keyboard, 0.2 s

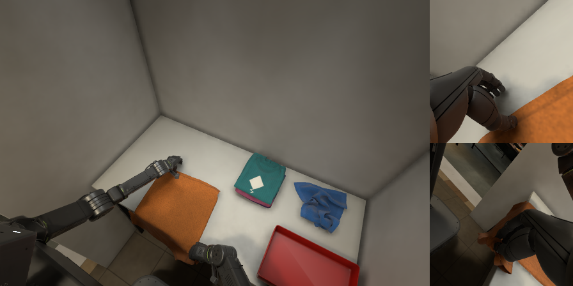R -83 1031 212, -6 100 3, -94 -7 33, 0, tips 13 38 102, 19 48 105, 3 49 106, -11 43 102, -23 45 92. L -210 1051 671, 5 99 15, -33 16 -93, 45, tips 13 -10 104, 18 -67 105, 3 -68 106, -11 -68 102, -23 -70 92. Base. Camera 1069, -1 78 62, 100 1 0

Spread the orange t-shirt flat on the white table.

L> d1 f1 w2 x3 thumb 0 -1 0
